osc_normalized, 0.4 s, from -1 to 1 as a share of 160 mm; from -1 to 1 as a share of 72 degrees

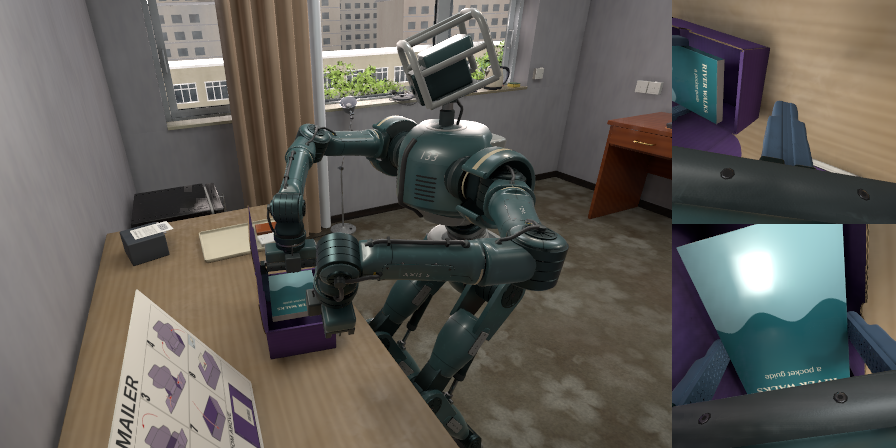R 504 96 889, 3 1 -100, -98 22 -3, 108. L 501 312 948, -8 -41 -91, 21 88 -42, 0. Base. Camera 719 863 1437, -35 -83 -43, -91 41 -4

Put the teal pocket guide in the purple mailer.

[0.001, 0.006, -0.271, 0.000, 0.000, 0.007, -0.71, 0.000, 0.000, 0.000, 0.000, 0.000, 0.000, 1.00, 0.000, 0.000, 0.000]
